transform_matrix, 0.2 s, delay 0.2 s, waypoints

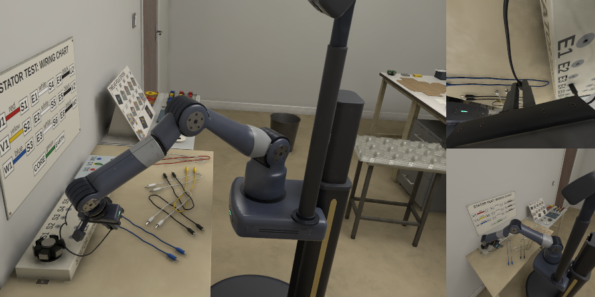R 538 226 58, -16 -56 -81, 98 -17 -7, 11. Base. Camera 274 1225 794, -4 -91 -42, -100 1 7
matrix: 0.098 0.983 -0.158 0.538 0.809 -0.171 -0.562 0.226 -0.579 -0.073 -0.812 0.058; gripper: 0.011
base: 0.000 0.000 0.000

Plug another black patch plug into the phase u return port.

matrix: 0.176 0.908 -0.381 0.509 0.951 -0.257 -0.174 0.140 -0.256 -0.331 -0.908 0.067; gripper: 0.000
